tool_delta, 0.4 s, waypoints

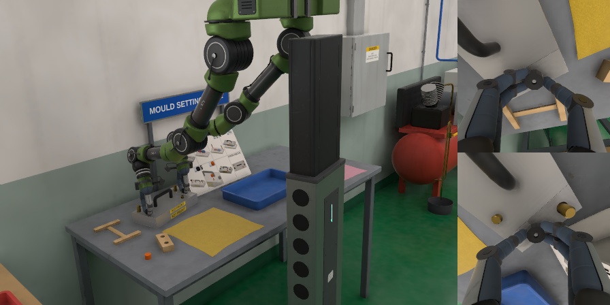R -247 764 1900, -2 100 3, -38 -3 93, 21, tips 0 -18 145, 12 19 146, -12 21 146. L -380 765 1687, 0 100 1, 38 1 -93, 21, tips 0 22 145, 12 -17 146, -12 -16 146. Base. Camera 833, -2 30 95, 100 5 0

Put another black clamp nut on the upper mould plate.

R501502502503498620485t500510497i500491497m500489497 L502500502499500621486t500488497i500508497m500508498 B500500500
